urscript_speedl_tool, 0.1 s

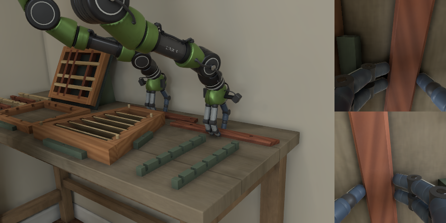R 141 339 978, -1 100 -1, -64 -1 -77, 35, tips 0 -41 145, 12 11 146, -12 11 146. L -54 339 1222, -1 100 -1, 68 1 74, 35, tips 0 43 145, 12 -9 147, -12 -9 146. Base. Camera 356, -1 27 96, 100 5 0

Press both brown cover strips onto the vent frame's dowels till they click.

speedl(in_tool([0.000, 0.005, -0.042, 0.00, 0.00, 0.00]), a=5) # right
rq_move(215) # right
set_thumb([0.000, 0.000, 0.000]) # right
set_index([0.000, 0.000, 0.000]) # right
set_middle([0.000, 0.000, 0.000]) # right
speedl(in_tool([0.004, -0.004, -0.042, 0.00, 0.00, 0.00]), a=5) # left
rq_move(214) # left
set_thumb([0.000, 0.000, 0.000]) # left
set_index([0.000, 0.000, 0.000]) # left
set_middle([0.000, 0.000, 0.000]) # left
set_base([0.000, 0.000, 0.00])
